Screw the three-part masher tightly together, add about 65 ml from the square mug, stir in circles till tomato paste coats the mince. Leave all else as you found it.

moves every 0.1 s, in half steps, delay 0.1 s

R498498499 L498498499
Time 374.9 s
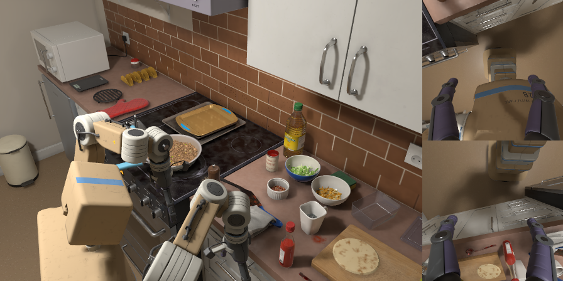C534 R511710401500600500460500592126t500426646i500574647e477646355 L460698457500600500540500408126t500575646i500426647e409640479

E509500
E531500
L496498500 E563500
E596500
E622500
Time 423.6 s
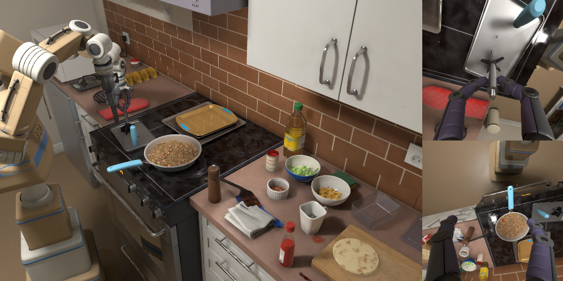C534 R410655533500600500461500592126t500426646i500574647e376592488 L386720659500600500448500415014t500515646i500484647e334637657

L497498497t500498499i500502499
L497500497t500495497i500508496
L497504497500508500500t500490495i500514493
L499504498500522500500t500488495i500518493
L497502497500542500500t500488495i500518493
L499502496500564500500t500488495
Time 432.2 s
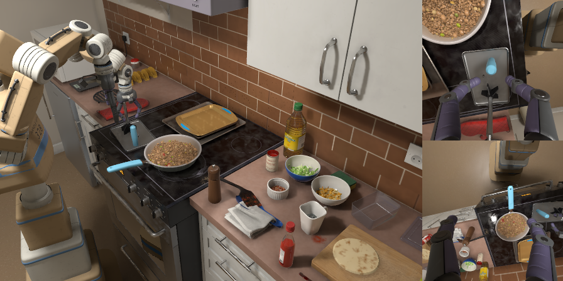C534 R410655533500600500461500592126t500426646i500574647e376592488 L400716626499600500413499451045t500531646i500470646e348632634

hold
hold
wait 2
L496498501
hold
hold
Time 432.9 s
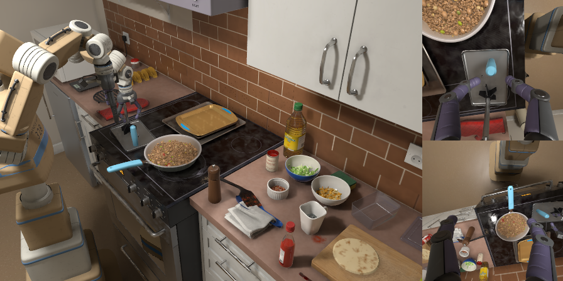C534 R410655532500600500461500592126t500426646i500574647e376592488 L401717626499600500414499448045t500531646i500470646e349633634

L496516501t500499500
L496536501t500497500i500504500
L498552501500500497500t500501500i500500501
L498564501t500500501
L498560501t500501500i500499500
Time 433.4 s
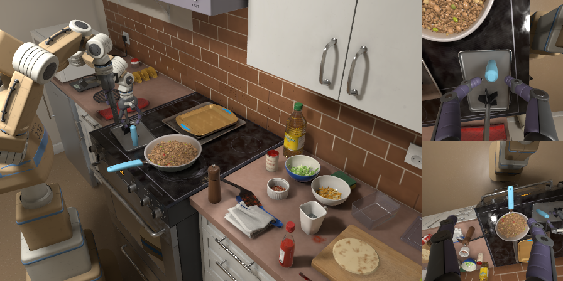C534 R410655532500600500461500592126t500426646i500574647e376592488 L401727626500600500414500449043t500531646i500471647e350638636

L498548501
L497538500
L496530498
L499514498
L497502500
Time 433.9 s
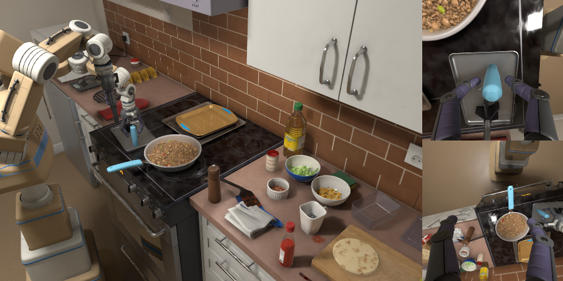C534 R410655533500600500461500592126t500426646i500574647e376592488 L401739627500600500414500449044t500531646i500470647e351647636

hold
hold
L497496497t500495500i500505500
L499496496
Li500505500
Lt500496500i500505500
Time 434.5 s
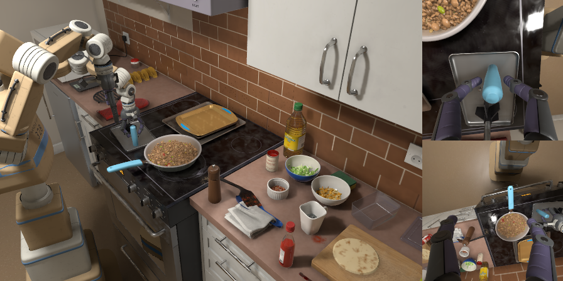C534 R410655533500600500461500592126t500426646i500574647e376592488 L401739626500600500414500449037t500527646i500473647e351647636

Lt500496500i500505500
Lt500496500i500505500
Lt500496500i500505500
Lt500499500i500502500
Lt500496498i500508497
L497494500t500492497i500513495
L497478500t500490497i500514495
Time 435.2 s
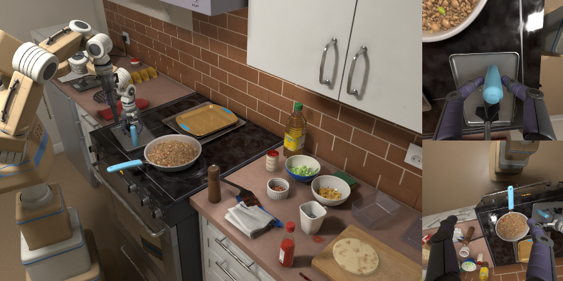C534 R410655533500600500461500592126t500426646i500574647e376592488 L401739626500600500414500449027t500523646i500479647e351647635

L496456498502498499500i500514495
L496432498502496499500
L496414498500494500500
L496408498498488501500
L496404498500484500500e493442480
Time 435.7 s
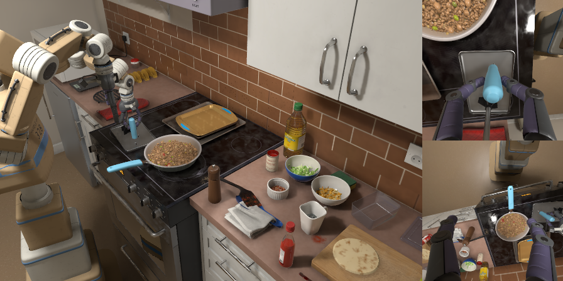C534 R410655533500600500461500592126t500426646i500574647e376592488 L401725626501600500416501446025t500522646i500480646e350639636

L496404498500480500500e490438474
L496404501500476500500e492442467
L491406508500474500500e491444465
L486412518501474502500e486452469
L477426541500474500500e485462489
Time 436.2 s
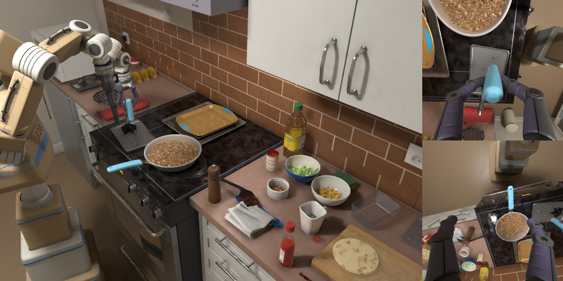C534 R410655532500600500461500592126t500426646i500574647e376592488 L401699627501600500428501430025t500522646i500480646e346622631

L466442562498474501500e477468510
L460470575498474501500e473482529
L458490582500474500500e474496544
L458498585501476502500e474504544
L460500575501482502500
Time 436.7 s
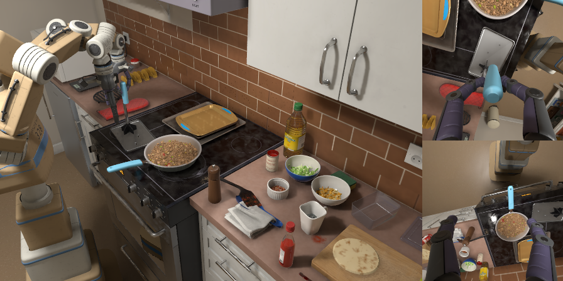C534 R410655532500600500461500592126t500426646i500574647e376592488 L393687644501600500448500415025t500522646i500480646e337615637

L466500559503486500500
L476500540502492499500
L487500519
L494498502501498502500
L496498495501500502500
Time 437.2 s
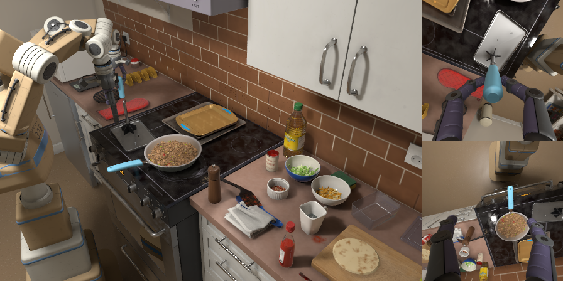C534 R410654533500600500461500592126t500426646i500574647e376592488 L386687659501600500458500409025t500522646i500480646e332615645

hold
L499498496
L502506496
L502516496
L503518495
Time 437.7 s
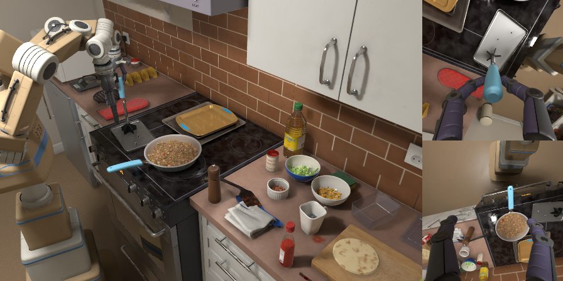C534 R410654533500600500461500592126t500426646i500574647e376592488 L387688659500600500458500409025t500522646i500480646e333616645

L502516496
L499508496
hold
hold
L497496497
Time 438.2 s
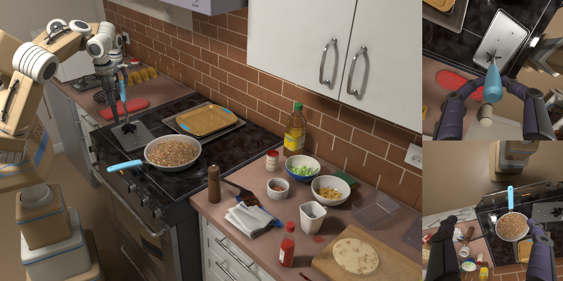C534 R410655533500600500461500592126t500426646i500574647e376592488 L388692659500600500458501409025t500522646i500480646e334618646

hold
L497500497
L496504495
L496506495
L495506497
L496496498
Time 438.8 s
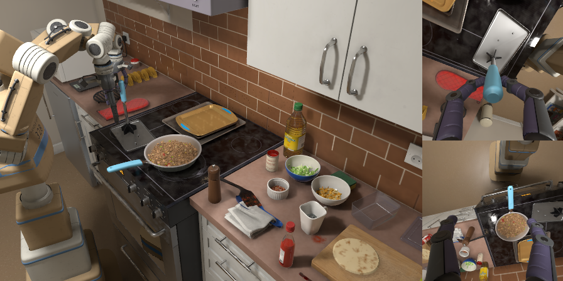C534 R410654533500600500461500592126t500426646i500574647e376592488 L388693659500600501458501409024t500522646i500480646e334618646

hold
hold
hold
hold
hold
L496498495
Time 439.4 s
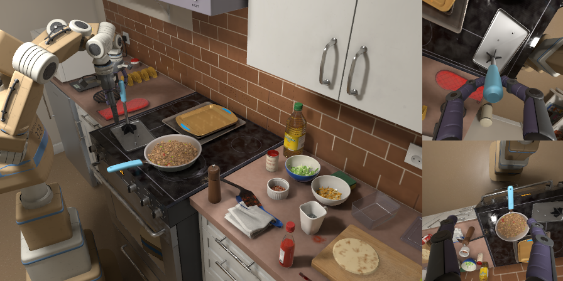C534 R410655533500600500461500592126t500426646i500574647e376592488 L388692659500600500458501409025t500522646i500481646e334618646

L495496494
L495498494
hold
L496502498
L496504498
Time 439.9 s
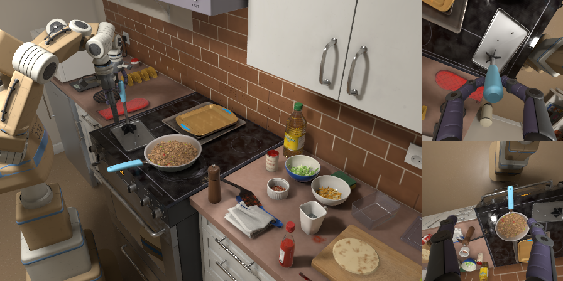C534 R410655533500600500461500592126t500426646i500574647e376592488 L387693658500600501458501409025t500522646i500481646e333618647

L497504497
L497504497
L497506497
L496508495
L496506495
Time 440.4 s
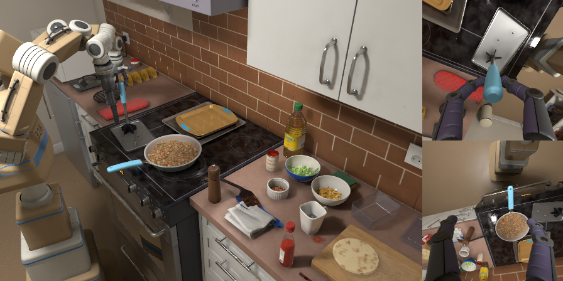C534 R410655533500600500461500592126t500426646i500574647e376592488 L387695659500600501458501409024t500522646i500480646e333619648

L497496497
hold
hold
Lt500490496i500513496
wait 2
Lt500488496i500517494
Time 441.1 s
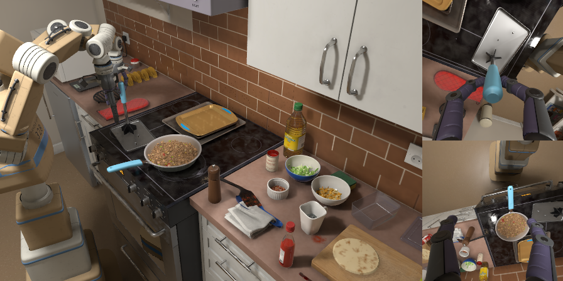C534 R410655533500600500461500592126t500426646i500574647e376592488 L387695658500600501458501409024t500521645i500480646e333619648

L497500497i500518494
L497504497500504500500
L496504495500516500500t500488496
L496504495500536500500
L496504498500558500500
L496504498500578500500
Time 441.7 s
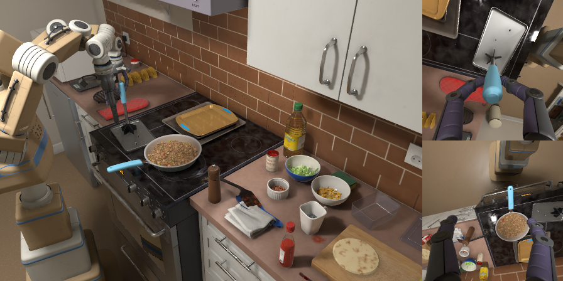C534 R410655533500600500461500592126t500426646i500574647e376592488 L387695658501600501441501419024t500521645i500480646e333619648

L496504498500594500500
L497502497501604502500
L497504497501610502500
L497504497500608500500
L496502498500606500500
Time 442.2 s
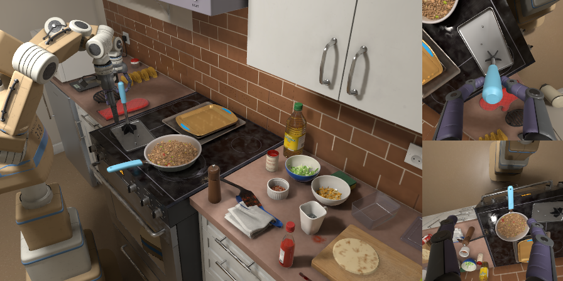C534 R410655533500600500461500592126t500426646i500574647e376592488 L388695658501600500400501498024t500521645i500480646e332616646

L496502498501608502500
L496504498501606502500
L496504498501608502500
L497502497500608500500
L496504498500608500500
